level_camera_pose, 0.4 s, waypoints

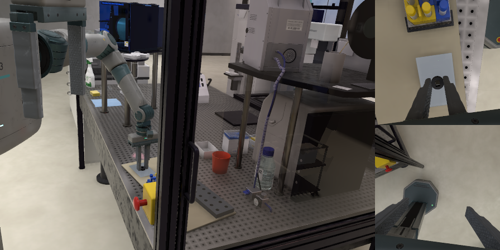R -197 151 506, 0 100 0, -14 0 -99, 128. L -157 706 1348, 0 100 0, -82 0 -57, 26. Base. Camera 1597, 2 34 94, 100 -7 0
R451538376500600500486500401128 L461677587500600500418500443026 B500500500

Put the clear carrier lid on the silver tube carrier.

L467659578500600500418500443000
